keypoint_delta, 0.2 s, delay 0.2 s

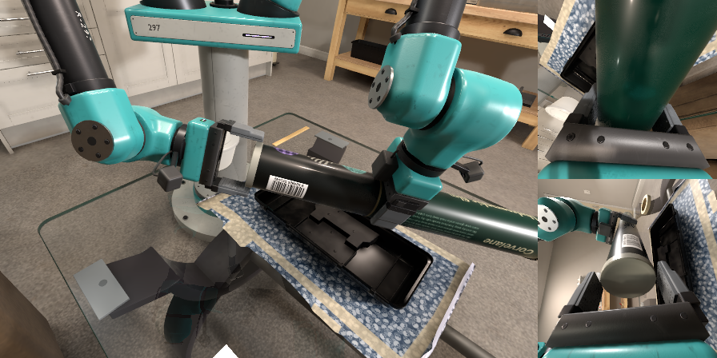R -14 262 359, 98 17 -11, -20 93 -31, 84. L 215 309 333, -15 97 16, -14 14 -98, 72. Camera 502, 4 63 77, 100 -7 0

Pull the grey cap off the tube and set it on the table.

R497500500497517495505482507 L500499500501499509499502490
